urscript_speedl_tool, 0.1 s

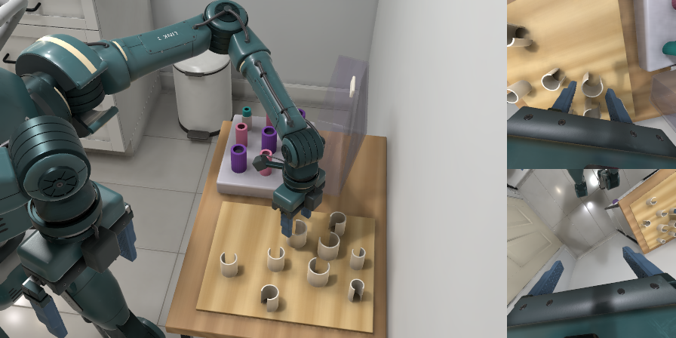R -185 598 391, 0 100 0, 52 0 85, 110. L 86 967 789, 0 100 1, 65 0 76, 54. Base. Camera 1040, 0 72 70, 100 0 0

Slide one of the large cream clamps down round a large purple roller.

speedl(in_tool([0.000, 0.000, 0.000, 0.00, 0.00, 0.00]), a=5) # right
rq_move(0) # right
speedl(in_tool([-0.005, 0.003, 0.041, 0.00, 0.00, 0.00]), a=5) # left
rq_move(129) # left
set_base([0.000, 0.000, 0.00])
